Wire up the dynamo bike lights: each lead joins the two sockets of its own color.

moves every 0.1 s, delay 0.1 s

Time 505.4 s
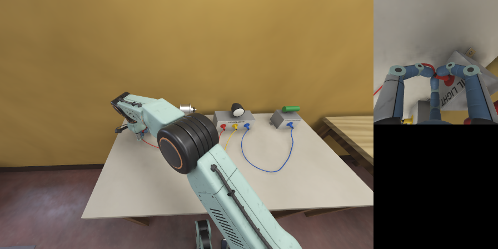C546 R439633365499597523497477597009t500487630i511504632m488504632e501553292 E498546

R500500505
R501499507
R501499508
R501500508501501500500
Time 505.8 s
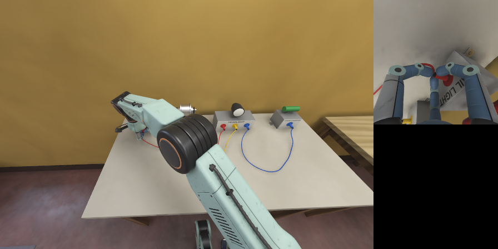C546 R439633366499597522497478597010t500486631i511503632m488503632e500554293 E498546

R501500509t500510495
R501499510
R501499509500500500500
R501499510
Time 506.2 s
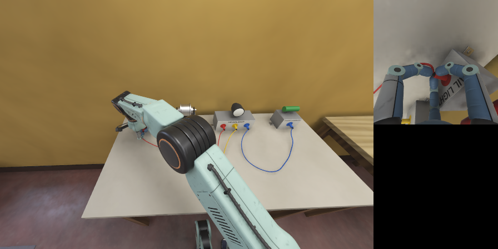C546 R439633367500597523497477597010t500484631i511501632m488502632e500556293 E498546

R501499512
R501499513
R501499514
R500501502
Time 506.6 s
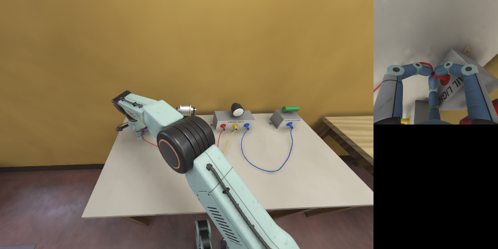C546 R439633369500597523497477597011t500482632i511499632m488500632e499557294 E498546

R501501501
hold
hold
hold
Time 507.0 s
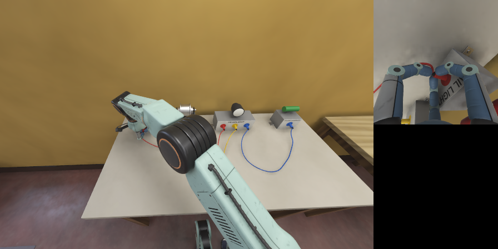C546 R439633367499597523497477597010t500484631i511501632m488502633e500555293 E498546

hold
R501499503t500510495i487498491m514497490
R501499502t500509496i488498492m513497492
R501499500i489499493m512498493
R501499499t500507497i490499493m511498493
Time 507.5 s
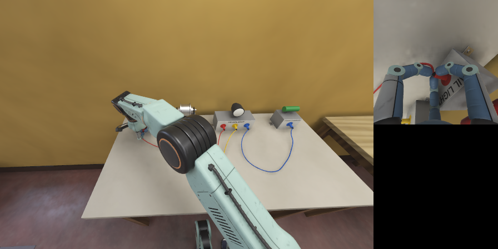C546 R439633367499597523497477597010t500485631i511502632m488503633e500554292 E498546

R501500498i490498493
R501500498m510497493
R500500498i490497493
R500500498t500505498i490497494
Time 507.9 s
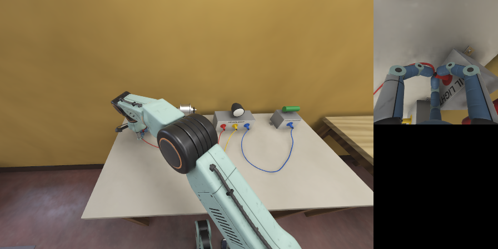C546 R440633366499597523498477597010t500487631i512504633m488506633e500554292 E498546

hold
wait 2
Rt500502498i493498495m507497495
Rt500497500i500502498m500500498
Rt500494501i505504499m495503499
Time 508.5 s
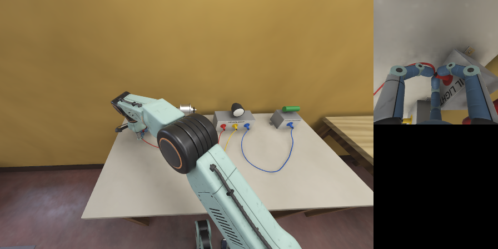C546 R440633365499597523498477597011t500486632i512506633m488507633e500553292 E498546

Rt500493501i506504499m495504499
Ri505504500m495503500
Rt500498500i502502500m498502500
Rm499500500
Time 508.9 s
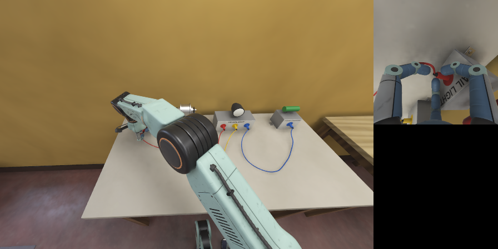C546 R440633365499597523498477597025t500480632i517510632m482510633e500553292 E498546

hold
hold
R500499499
R500499498
R500498498
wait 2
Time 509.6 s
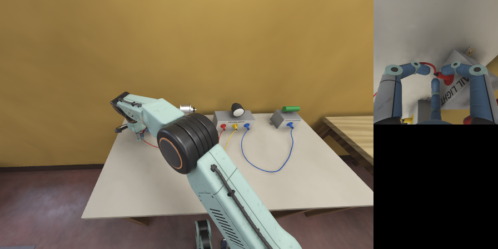C546 R440632365499597523498477597025t500480632i517510632m482510633e501553291 E498546

hold
R500491497498500500500t500489500i510505500m491506500
R500480492496500500500t500488501i511506501m489507501
R501469482494500500500
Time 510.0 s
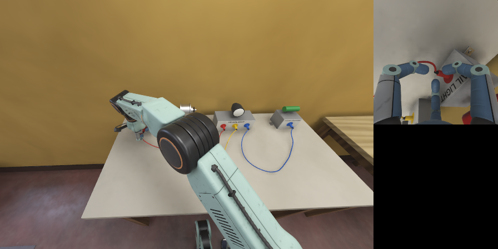C546 R440627362499598519498481598044t500469633i526515633m474515633e501551291 E498546

R501464471493500500500t500496501i504503501
R501463462491500500500i502501501
R502466458491500499500
R502473461492500499500
